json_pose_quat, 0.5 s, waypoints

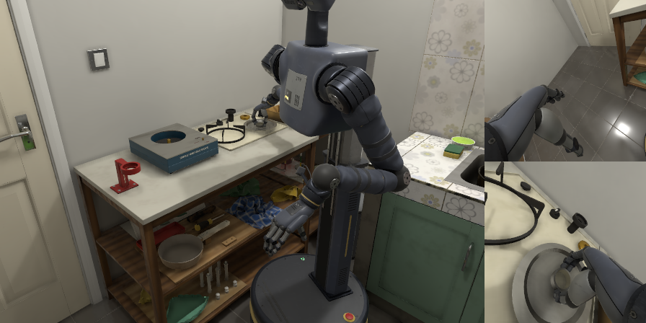R -68 -711 24, 1 -2 -100, 50 -87 2, 44, tips 15 15 124, 24 75 125, 7 75 125, -10 40 66, -22 39 60. L 304 319 67, 0 0 -100, -100 0 0, 96, tips 15 12 123, 21 -106 124, 4 -106 125, -13 -107 122, -28 -104 102. Base. Camera 706 1047 729, -32 -84 -44, -93 36 -2
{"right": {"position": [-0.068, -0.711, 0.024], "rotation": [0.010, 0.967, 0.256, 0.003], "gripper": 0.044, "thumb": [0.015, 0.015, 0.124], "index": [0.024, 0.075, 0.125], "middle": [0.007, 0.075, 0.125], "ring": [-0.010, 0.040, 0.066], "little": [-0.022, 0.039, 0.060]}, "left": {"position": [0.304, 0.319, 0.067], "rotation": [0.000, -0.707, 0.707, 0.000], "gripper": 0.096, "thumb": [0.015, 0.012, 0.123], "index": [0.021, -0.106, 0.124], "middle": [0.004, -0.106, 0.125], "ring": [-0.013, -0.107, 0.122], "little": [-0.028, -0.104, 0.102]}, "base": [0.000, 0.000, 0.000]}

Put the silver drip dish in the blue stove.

{"right": {"position": [-0.067, -0.711, 0.023], "rotation": [0.009, 0.965, 0.261, 0.003], "gripper": 0.027, "thumb": [0.016, 0.034, 0.121], "index": [0.022, 0.064, 0.123], "middle": [0.006, 0.065, 0.123], "ring": [-0.010, 0.040, 0.061], "little": [-0.020, 0.039, 0.055]}, "left": {"position": [0.304, 0.319, 0.068]}}
